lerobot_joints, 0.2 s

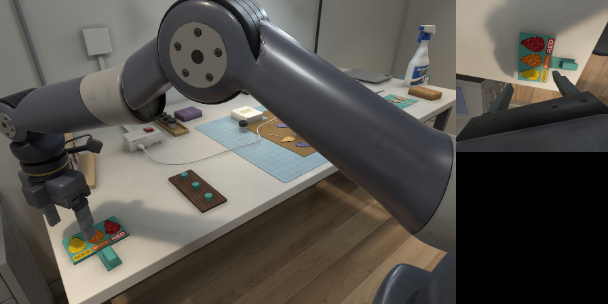R joints -11 67 37 0 76 95, 692 121 808, 0 0 -100, -99 -11 0, 84. Torso joints 416. Base. Camera 207 324 1193, 46 -74 -49, -86 -51 -3
{"j1.pos": -10.8, "j2.pos": 66.9, "j3.pos": 36.8, "j4.pos": 0.0, "j5.pos": 76.3, "j6.pos": 94.6, "grip.pos": 76, "t1.pos": 415.6, "forward.pos": 0.0, "left.pos": 0.0, "turn_left.pos": 0.0}

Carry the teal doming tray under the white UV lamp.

{"j1.pos": -11.1, "j2.pos": 62.7, "j3.pos": 44.2, "j4.pos": -0.1, "j5.pos": 73.1, "j6.pos": 75.4, "grip.pos": 76, "t1.pos": 415.5, "forward.pos": 0.0, "left.pos": 0.0, "turn_left.pos": 0.0}
